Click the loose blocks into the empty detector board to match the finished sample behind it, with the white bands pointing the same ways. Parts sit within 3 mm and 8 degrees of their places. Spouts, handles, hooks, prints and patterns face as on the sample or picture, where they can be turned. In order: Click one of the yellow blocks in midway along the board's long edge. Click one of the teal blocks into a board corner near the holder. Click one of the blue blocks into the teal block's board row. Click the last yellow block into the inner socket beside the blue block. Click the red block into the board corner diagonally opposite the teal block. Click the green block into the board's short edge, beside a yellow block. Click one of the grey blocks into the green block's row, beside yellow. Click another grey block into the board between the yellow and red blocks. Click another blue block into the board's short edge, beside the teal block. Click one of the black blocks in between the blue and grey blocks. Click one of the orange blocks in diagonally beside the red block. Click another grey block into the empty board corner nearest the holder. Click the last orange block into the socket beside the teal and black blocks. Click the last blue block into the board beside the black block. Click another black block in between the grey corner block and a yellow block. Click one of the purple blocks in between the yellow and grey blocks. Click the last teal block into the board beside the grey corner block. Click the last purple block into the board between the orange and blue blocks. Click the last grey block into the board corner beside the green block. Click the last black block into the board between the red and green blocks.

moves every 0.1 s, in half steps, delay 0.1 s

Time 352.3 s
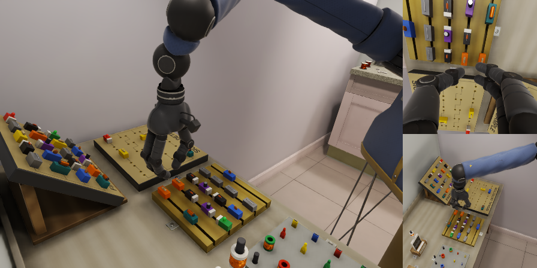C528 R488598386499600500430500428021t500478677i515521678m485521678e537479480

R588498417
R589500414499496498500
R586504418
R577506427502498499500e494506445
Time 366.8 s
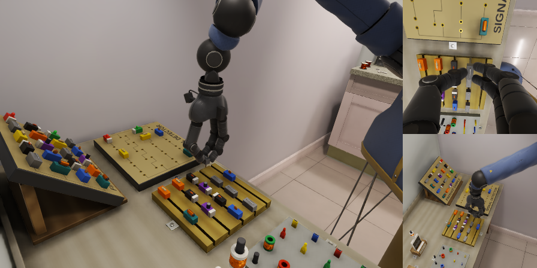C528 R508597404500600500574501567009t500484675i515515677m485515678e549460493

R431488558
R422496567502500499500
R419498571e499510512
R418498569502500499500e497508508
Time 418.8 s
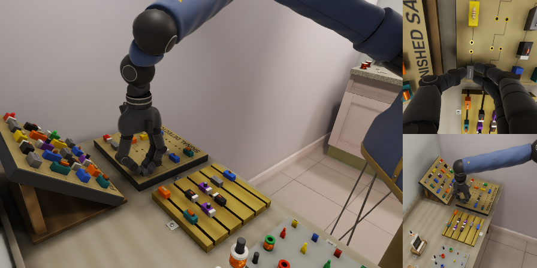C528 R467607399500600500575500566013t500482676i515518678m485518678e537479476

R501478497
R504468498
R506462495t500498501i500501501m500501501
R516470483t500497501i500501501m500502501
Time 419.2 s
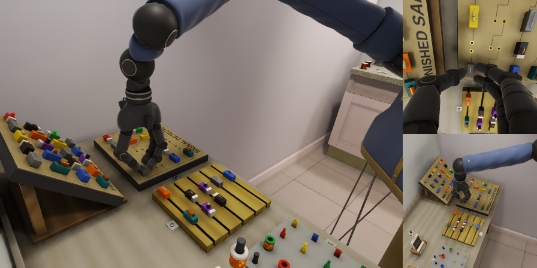C528 R466603399500600500575501566016t500481675i515519677m485519677e538477476

R528482468500498500500t500497501
R545492448i500501500
R559498431500498500500
R561506431t500499501
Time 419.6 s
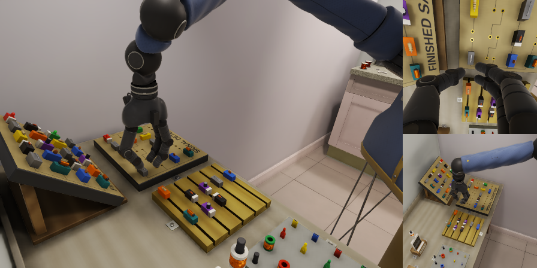C528 R472599393499600499574501567020t500479676i515521678m485521678e539474474

R552508440500498500500e496502466
R535508459e495504473
R519504479
R509504491499500498500
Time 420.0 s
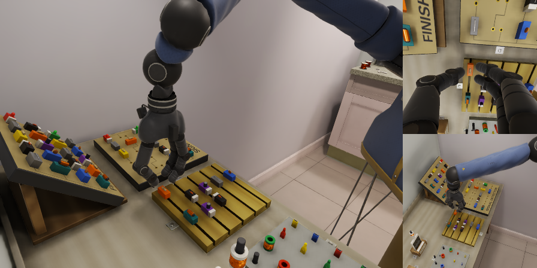C528 R483601380499600500573501568021t500478677i515521678m485521678e538473468

R503500496
hold
hold
R504504498
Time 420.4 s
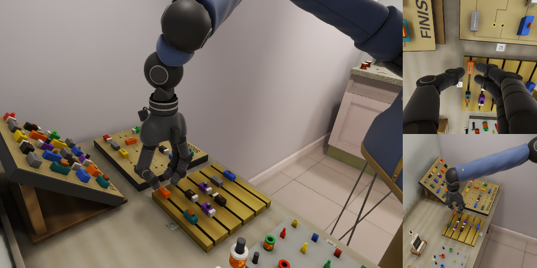C528 R484601380500600499573500568021t500478677i515521678m485521678e538474468

R504514498500502500500
R502522499
R501526497
R501522497
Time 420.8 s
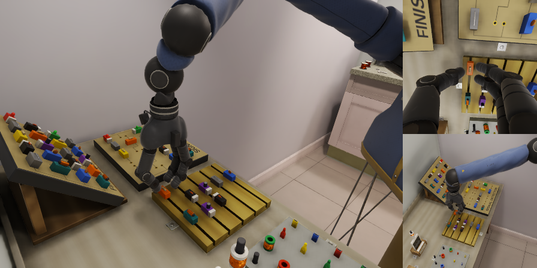C528 R484604379500600499574500567021t500478677i515521678m485521678e537476468

R502514499
hold
R502500499
hold
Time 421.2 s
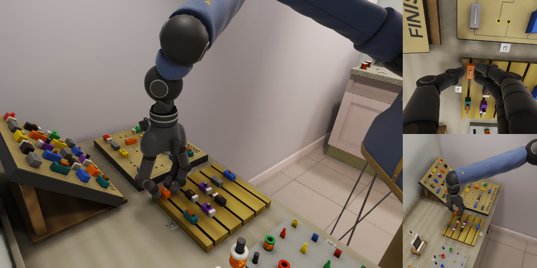C528 R484608379500600499574500567021t500478677i515521678m485521678e536478468

hold
Rt500506500i500495500m500495500
hold
Rt500506500i500495500m500495500
Rt500501500i500499500m500499500
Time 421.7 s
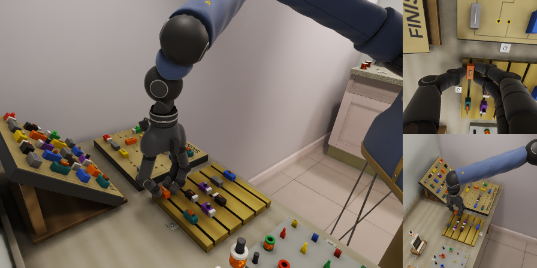C528 R484608379500600499574501567014t500481677i515518678m485518678e536478468

Rt500516493i500489496m500488495
Rt500530483i500477489m500476489
Rt500539475i500468484m500468484
Rm500468484
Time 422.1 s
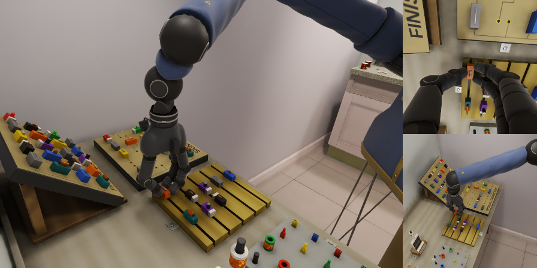C528 R484608379500600499574500567010t500485676i515517678m485517678e536478468

R504492498t500537477
R503480496i500468484
R502466499
R502452499
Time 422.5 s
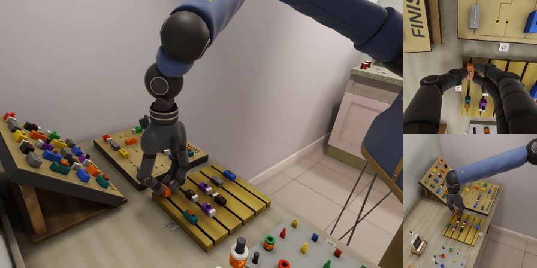C528 R484606379500600499574501567009t500485675i515517678m485517678e537478468

R502450508
R504454525
R504466552
R508484581e517484563
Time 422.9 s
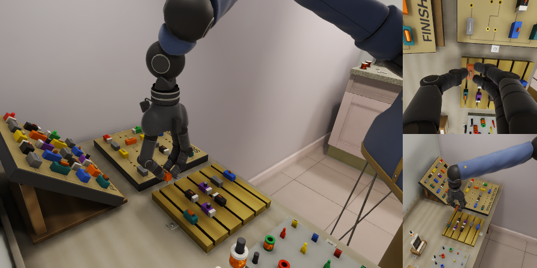C528 R484596384500600499574501567009t500485675i515517678m485517678e539472471

R510496603502500499500
R512496611
R512498615501502497500
R511498613e525496584
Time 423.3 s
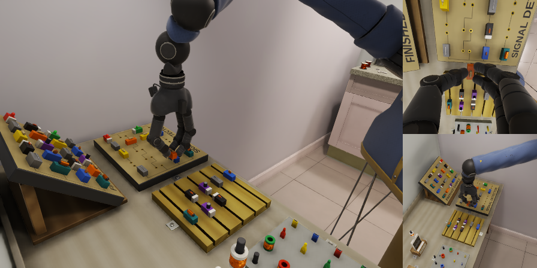C528 R486595406500600500574500567009t500485675i515517678m485517678e544468489

R508500613504500498500
R510504603
R509514583
R507524557
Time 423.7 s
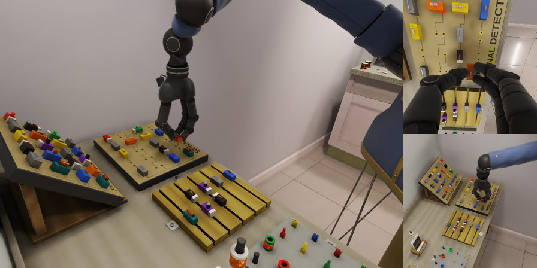C528 R487596430501600500574499567009t500485675i515517678m485517678e550467507

R503528528t500536478m500467483
R502524508502500499500
R502514499
hold
